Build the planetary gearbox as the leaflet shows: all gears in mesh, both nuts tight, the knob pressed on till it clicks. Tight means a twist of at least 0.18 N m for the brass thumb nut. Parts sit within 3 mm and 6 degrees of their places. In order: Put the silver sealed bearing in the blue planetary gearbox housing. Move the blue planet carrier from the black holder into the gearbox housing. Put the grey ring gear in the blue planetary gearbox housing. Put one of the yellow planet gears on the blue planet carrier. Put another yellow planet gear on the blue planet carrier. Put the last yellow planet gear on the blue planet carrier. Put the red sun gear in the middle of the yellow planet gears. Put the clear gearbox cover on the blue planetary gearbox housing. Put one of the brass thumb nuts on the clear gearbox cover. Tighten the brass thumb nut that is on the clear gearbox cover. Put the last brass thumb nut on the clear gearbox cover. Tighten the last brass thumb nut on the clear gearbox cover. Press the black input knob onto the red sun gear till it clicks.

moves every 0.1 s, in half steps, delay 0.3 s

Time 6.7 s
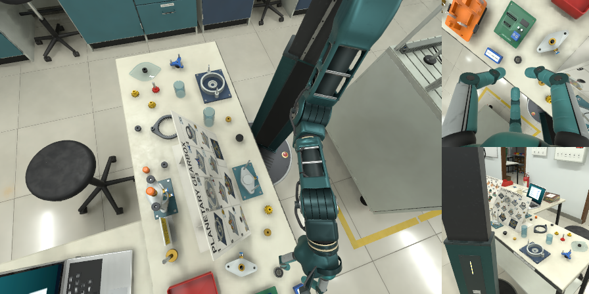C567 R562652229496593462461533586041t500471652i525514652m475514652e571618329

R500540500e500538502
R500550500e500544502
R500554500e500546502
R500550500e500544502
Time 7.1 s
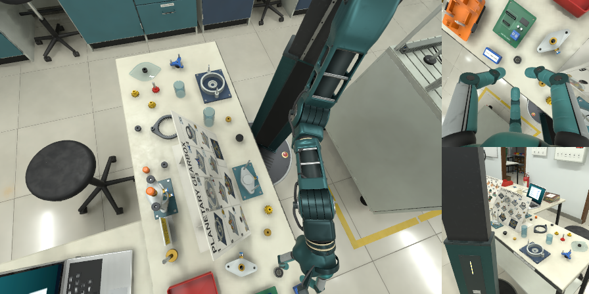C567 R562656229496592462461533586041t500471652i525514652m475514652e571622329

R500544500e500542502
R500538500e500542500
R500540500e500544500
R500536500e500544500
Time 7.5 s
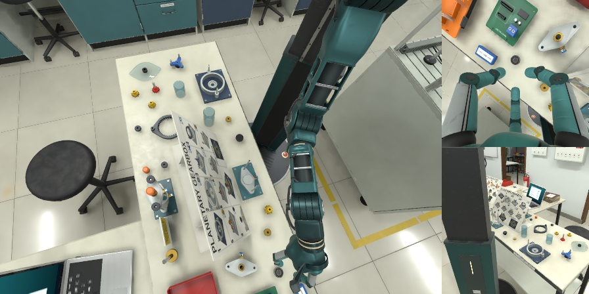C567 R562667229496593462461533586041t500471652i525514652m475514652e571631329

R500524500e500536498
hold
hold
hold
